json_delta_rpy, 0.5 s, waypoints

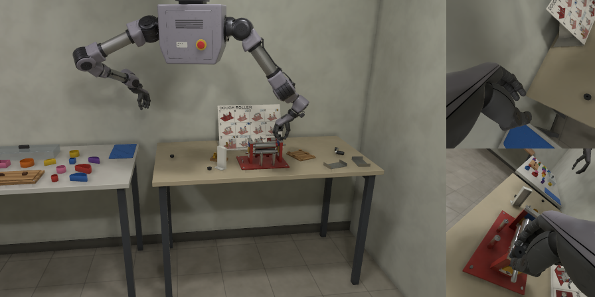R 297 -437 164, 0 0 -100, -18 98 0, 21, tips 15 28 124, 22 64 126, 5 64 126, -11 40 66, -27 38 59. L 318 385 311, 1 0 -100, -94 34 -1, 31, tips 15 -24 124, 23 -70 125, 5 -70 125, -13 -70 121, -33 -71 109. Base. Camera -1744 -383 822, 93 13 -34, 14 -99 0

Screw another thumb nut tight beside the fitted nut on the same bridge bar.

{"right": {"position": {"x": 0.2, "y": 0.7, "z": -0.5}, "rotation": {"roll": 0.0, "pitch": -0.3, "yaw": -39.9}, "grip": 0.03, "thumb": {"thumb_x": 2.0, "thumb_y": 16.4, "thumb_z": -5.1}, "index": {"index_x": -1.1, "index_y": -10.0, "index_z": -3.5}, "middle": {"middle_x": 0.0, "middle_y": -8.6, "middle_z": -3.9}, "ring": {"ring_x": 0.0, "ring_y": 0.0, "ring_z": -4.9}, "little": {"little_x": 0.0, "little_y": 0.0, "little_z": -3.0}}, "left": {"position": {"x": 0.0, "y": -0.2, "z": 0.0}, "thumb": {"thumb_x": -0.1, "thumb_y": -0.1, "thumb_z": 0.0}, "index": {"index_x": -0.4, "index_y": -0.1, "index_z": 0.0}, "middle": {"middle_x": 0.0, "middle_y": 0.4, "middle_z": -0.1}, "ring": {"ring_x": 0.4, "ring_y": -0.1, "ring_z": 0.0}, "little": {"little_x": 0.2, "little_y": -0.2, "little_z": 0.0}}, "base": {"forward": 0.0, "left": 0.2, "turn_left": 0.0}}
